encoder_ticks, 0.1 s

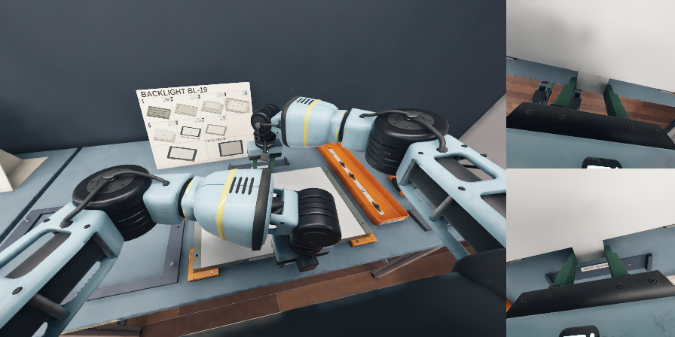R joints 114 17 -104 63 -83 78 45, 618 -131 43, 0 0 -100, 0 100 0, 50. L joints 105 -10 -94 99 80 -89 110, 299 -135 42, 0 0 -100, 1 -100 0, 50. Torso joints 431. Base. Head -10 45. Camera 181 -14 494, 70 -13 -70, -18 -98 0
3349,2246,869,2766,1100,2934,2556,50,3237,1934,976,3178,2962,1035,3303,50,431,0,0,2048,1932,2557

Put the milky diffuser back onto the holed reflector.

3349,2246,869,2766,1100,2933,2556,66,3237,1934,976,3178,2962,1035,3303,66,431,0,0,2048,1932,2557
